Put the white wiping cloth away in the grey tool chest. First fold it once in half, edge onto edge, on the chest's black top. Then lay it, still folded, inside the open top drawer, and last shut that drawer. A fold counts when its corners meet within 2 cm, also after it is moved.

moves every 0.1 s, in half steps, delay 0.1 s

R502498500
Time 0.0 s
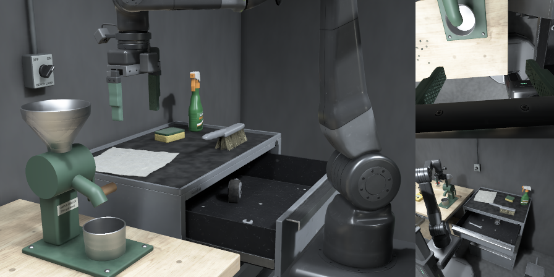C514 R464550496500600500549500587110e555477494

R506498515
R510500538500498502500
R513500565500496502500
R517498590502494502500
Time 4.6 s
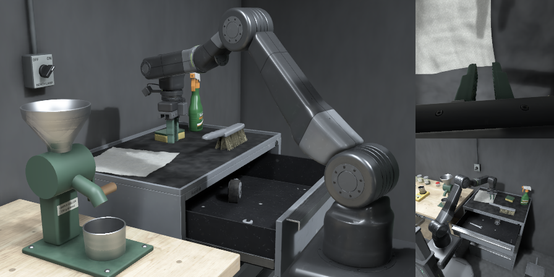C514 R471598625500600500533500594020e522510553

R500498498
hold
R500508498
R503526496
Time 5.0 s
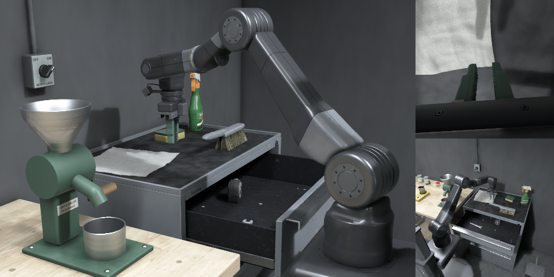C514 R471598625500600500533500594020e522510553

R503538496
R500538498
R500532498
R500526498
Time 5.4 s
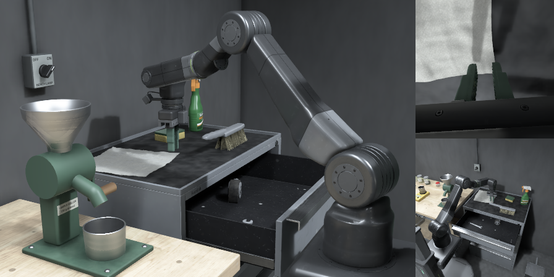C514 R471605625500600500533500594020e521512554

R503516496
hold
hold
R500502498
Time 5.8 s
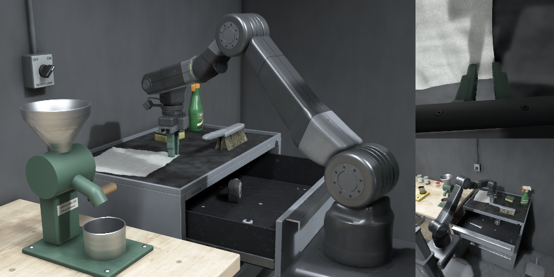C514 R471608625500600500533500594020e520513555

R500502498500500500497
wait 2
R500502498500500500496
R500502498500500500497
hold
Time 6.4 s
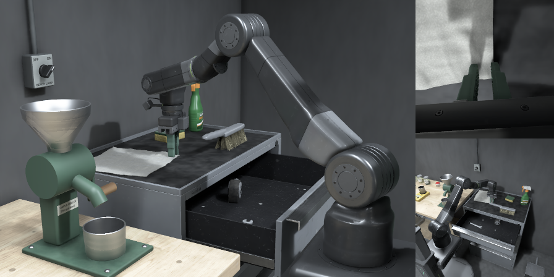C514 R471608625500600500533500594016e520513555

R502502498500500500497
hold
hold
hold
R501502496500500500497
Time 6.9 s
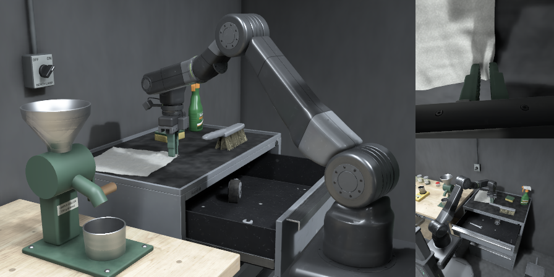C514 R471608625500600500533500594012e520513555

R501502494
R499502492500500500497
R499502492
R499502492
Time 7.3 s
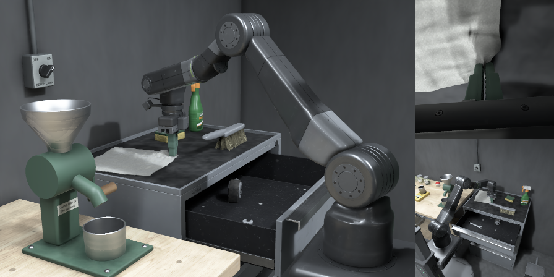C514 R471608624500600500533500594003e520513555

R499502492
R499502492
hold
R501502494
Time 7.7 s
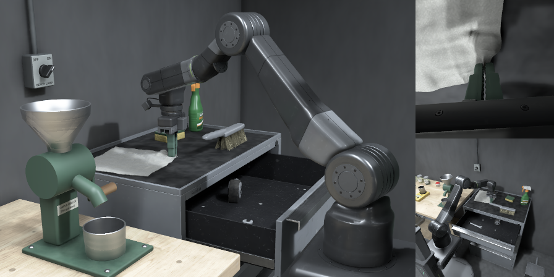C514 R471608623500600500533500594003e520512554

hold
hold
hold
R474476487515514492500
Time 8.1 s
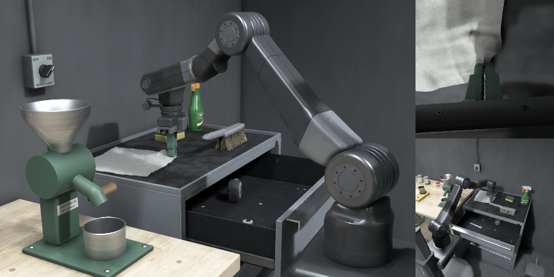C514 R470608623500600500533500594003e520512554

R445454477531528485500
R423448463538534482500
R418460456538532480500
R420466436538520478500
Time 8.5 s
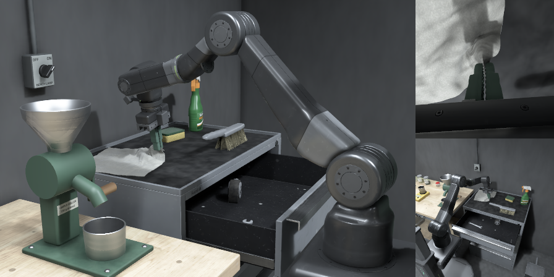C514 R456599616515596523551472581003e510513543

R427468413536502478500
R456476387536472482500
R487490374537444484500
R518508383537446486500
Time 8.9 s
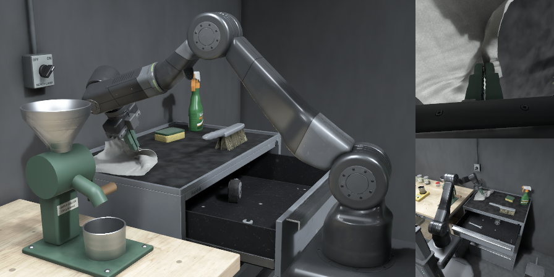C514 R445595597523585548537447576003e504512529

R532526406537464488500
R530532442524488492500
R519524471509508497500
R510514491500514500500
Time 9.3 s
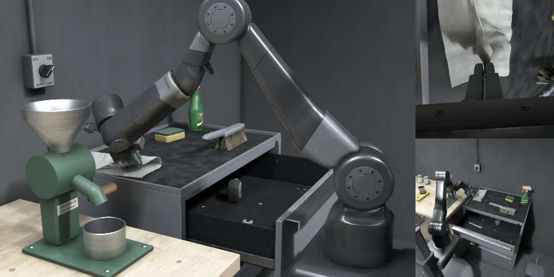C514 R450600579516570569517429568003e509503514

hold
hold
hold
hold
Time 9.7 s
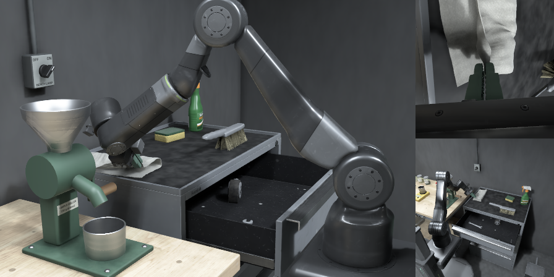C514 R451601579520571568520429568003e507504513

hold
R504498501
R504498503
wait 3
R502498500500500500523
hold
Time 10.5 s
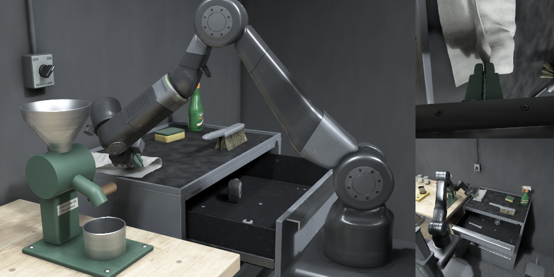C514 R451601579520571568520429568003e507504514

hold
hold
hold
hold
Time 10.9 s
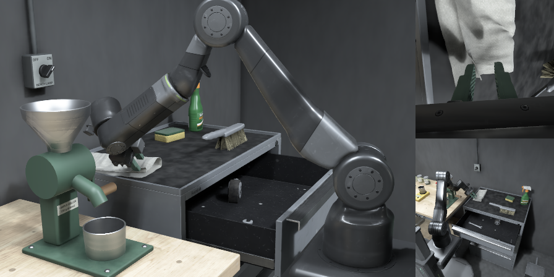C514 R451601579520571568520429568026e507504514

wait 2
R503490496500500500540
R500474490500500500540
R496460487497514508540
R495456493490542521540
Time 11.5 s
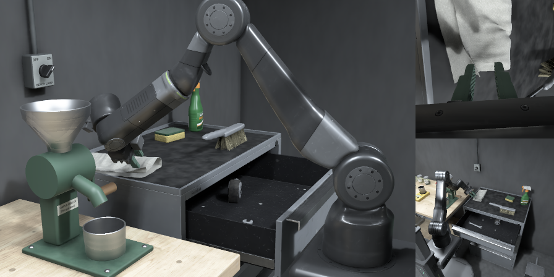C514 R451597578520571567521430568027e508503513

R492456499483562532540
R492454501480572537540
R490452498479576539500
R488450498481576539500
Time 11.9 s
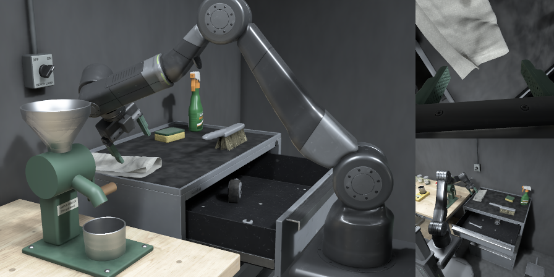C514 R448588577528584545566449554099e509503515

R486450500482576537500
R486450500479576539500
R484450501479574539500
R482450501480572537500
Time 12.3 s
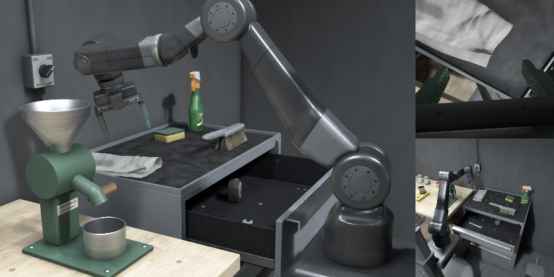C514 R445577577519597517597479511099e511502521

R484456501483564532500
R488466502488548524500
R492478501493530517500
R498488500497514508500
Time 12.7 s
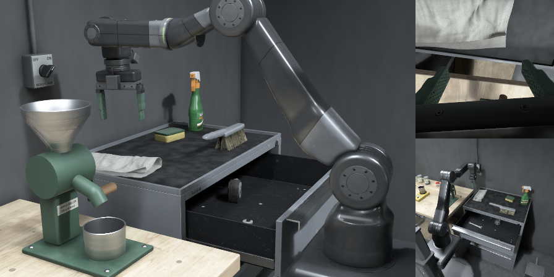C514 R441569577502600501595499470099e516500525

hold
hold
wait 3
R503500496
hold
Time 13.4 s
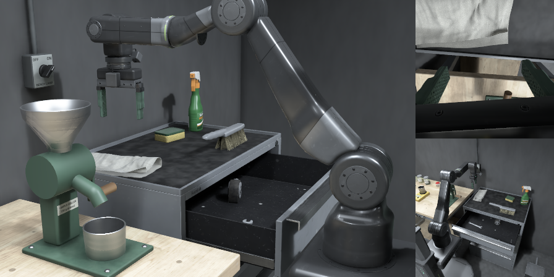C514 R441568577500600500594500467099e517499525

hold
hold
R506506501500486500460
R510516500500470500460
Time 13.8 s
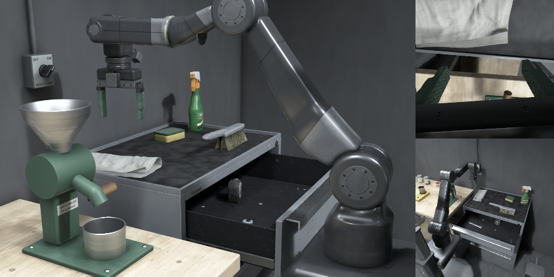C514 R441568577500600500595500468099e517499525

R514528500500454500460
R518538501500440502460
R520542501500434502460
R522542502500430500465
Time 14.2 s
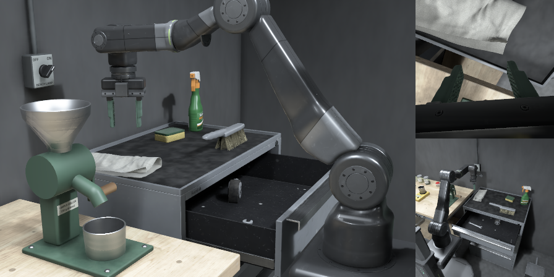C514 R444576577500600500600500506059e518498526

R522542502500428500500
R522544502500430500500
R522542500502430500500
R522542500502428500500
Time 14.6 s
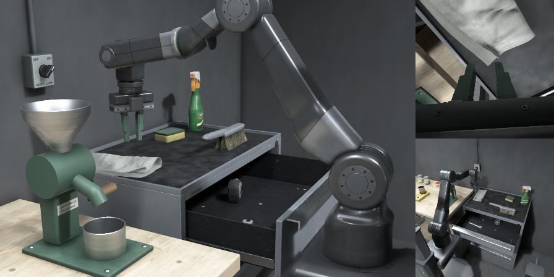C514 R448585578500600500583500556024e520497526

R520542501500428500500
R520544501500432500500
R516546501500446500500
R512544500500464500500
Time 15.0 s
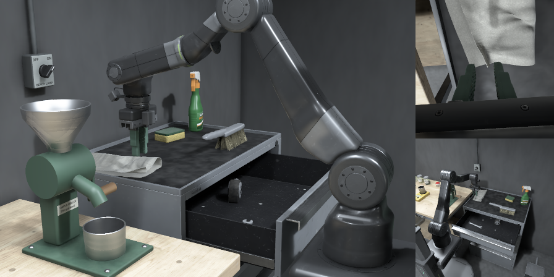C514 R453597578500600500541500591024e519498527

R506544499500482500500
R504542499
R502534498
R502522498
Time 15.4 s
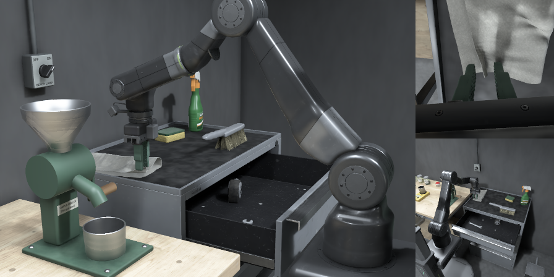C514 R453606578500600500533500594024e517501529

R502510498
hold
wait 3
R500498500
hold
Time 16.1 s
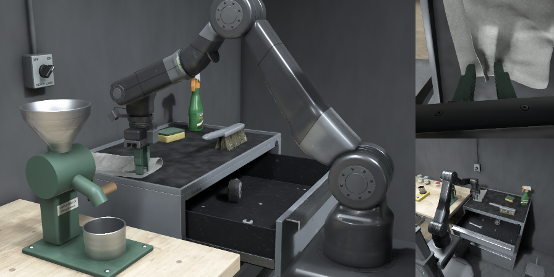C514 R453607578500600500533500594024e516501529

hold
hold
R502500498500500500497
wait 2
R500498500500500500497
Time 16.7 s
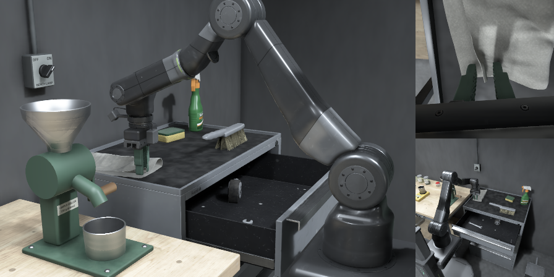C514 R453607578500600500533500594021e516501529

hold
R502498498500500500497
R502498498
R502498498500500500497
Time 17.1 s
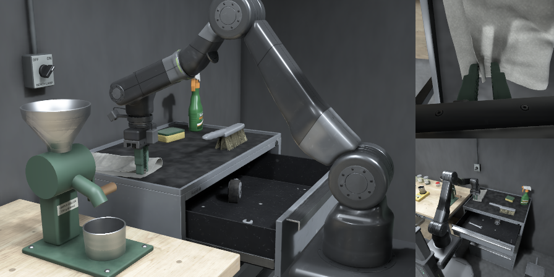C514 R453607578500600500533500594016e516501529

hold
R502498500500500500497
hold
R502498498502500500497
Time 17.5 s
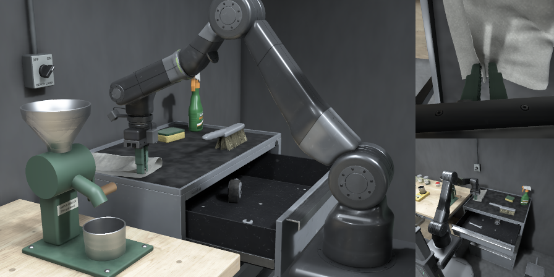C514 R453607578500600500533500594010e516501529

hold
R500498498500500500497
hold
hold
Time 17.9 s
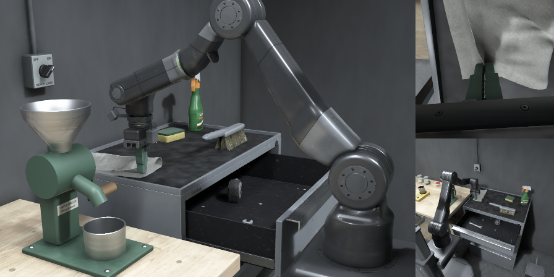C514 R453607578500600500533500594002e516501529

hold
hold
R502500498500500500508
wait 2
R502498500
hold
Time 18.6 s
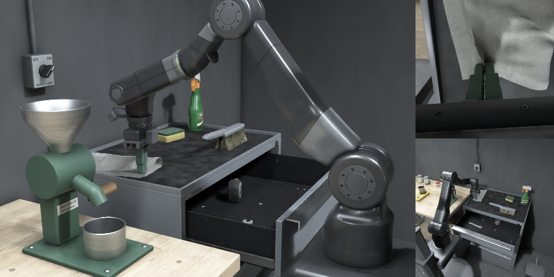C514 R453607578500600500533500594002e516501529

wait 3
R500490490
R497486479
R498490475
R498498477
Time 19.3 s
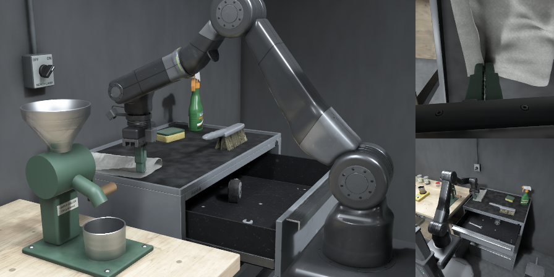C514 R452606576500600500533500594002e516500528

R498500486
hold
hold
hold
R502500500500500502524
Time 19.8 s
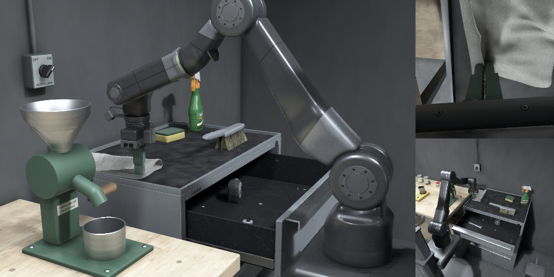C514 R452606573500600500533500594002e517500526

hold
hold
R502498498
hold
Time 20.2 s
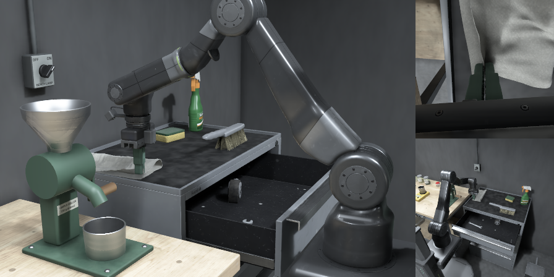C514 R452606573499600500533500594012e517500526

hold
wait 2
R502488500
R502470500
R502460502500500500474
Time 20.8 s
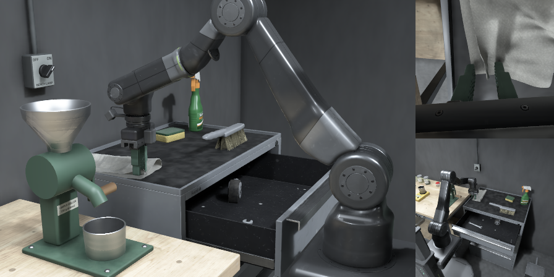C514 R452605573500600500533500594026e517499526

R503460507
R503470507
R502484502
hold
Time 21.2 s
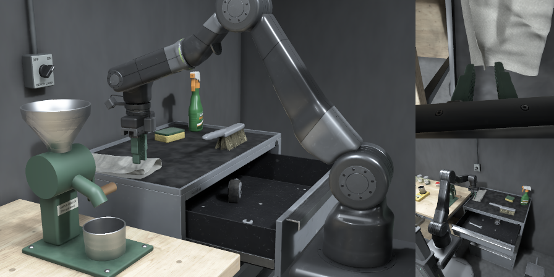C514 R452597574500600500533500594026e520497526

hold
hold
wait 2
R505514505
R505528507
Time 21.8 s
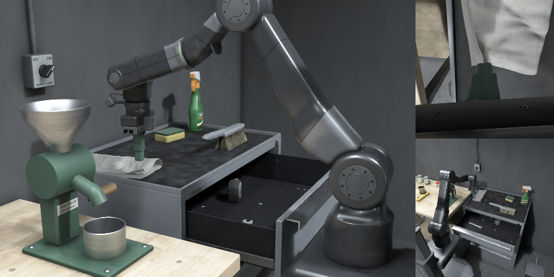C514 R452597574500600500533500594000e520497526

R504532503
R501530494
R498528488
R498524486
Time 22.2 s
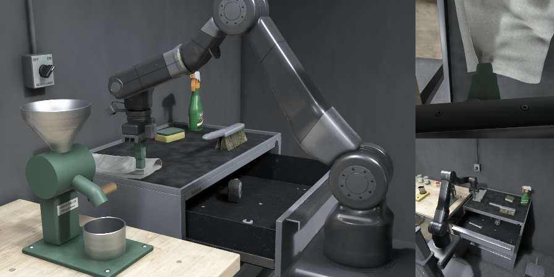C514 R452604575500600500533500594000e517499527

R498518489
R501514494
R500508498
hold
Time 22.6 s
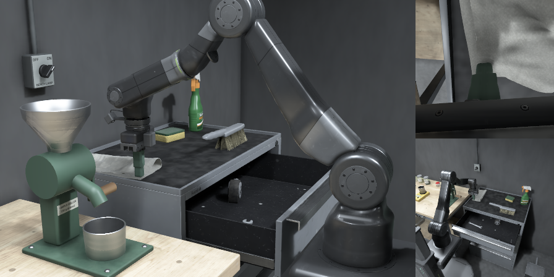C514 R452608573500600500533500594000e516500527

R502504498
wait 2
R500486498
R500466498500502500540
R498452500500516500540
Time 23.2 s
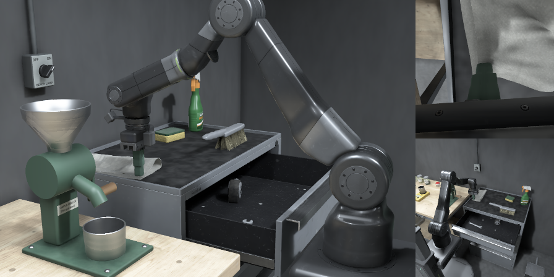C514 R451606573500600500534500594000e516500526

R493450503500536500540
R487452506500560500540
R483452505500578500540
R481450505500584500540
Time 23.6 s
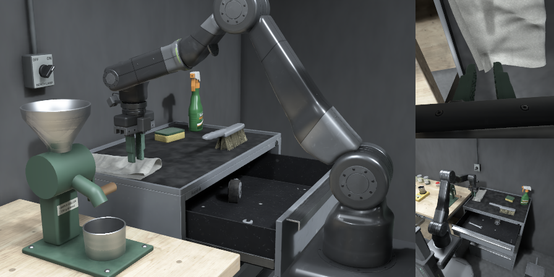C514 R449596574500600500563500577034e518498525

R481450507500586500540
R481452507500588500539
R481454507500586500500
R483456507500582500500
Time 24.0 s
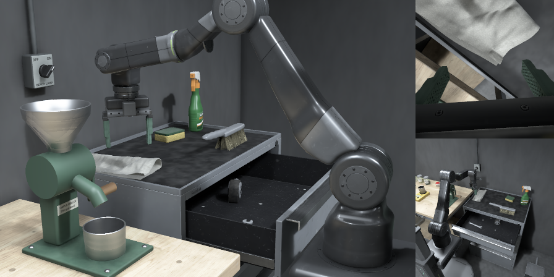C514 R445585575500600500597500523100e518498525

R485458508500576500500
R487466504500560500500
R491476503500542502500
R496488501500522502500
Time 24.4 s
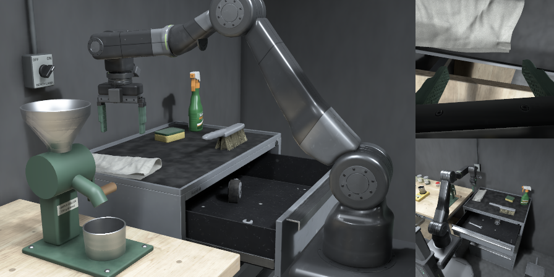C514 R441578577500600500596500473100e516500526

hold
hold
R502498498
R502500498500498500460
R507504497500486500460
